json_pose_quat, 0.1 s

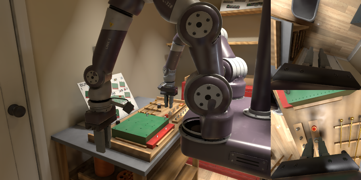R 411 -404 98, 0 1 -100, 100 -1 0, 20. L 340 274 179, -1 0 -100, -11 99 0, 20. Base. Camera -47 684 494, 52 -82 -24, -84 -54 -3
{"right": {"position": [0.411, -0.404, 0.098], "rotation": [0.002, -0.710, -0.704, -0.003], "gripper": 0.020}, "left": {"position": [0.340, 0.274, 0.179], "rotation": [0.003, 0.054, -0.999, 0.000], "gripper": 0.020}, "base": [0.000, 0.000, 0.000]}

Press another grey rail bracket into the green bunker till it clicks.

{"right": {"position": [0.385, -0.456, 0.092], "rotation": [0.000, -0.710, -0.704, 0.001]}, "left": {"rotation": [0.003, 0.054, -0.999, -0.001]}}
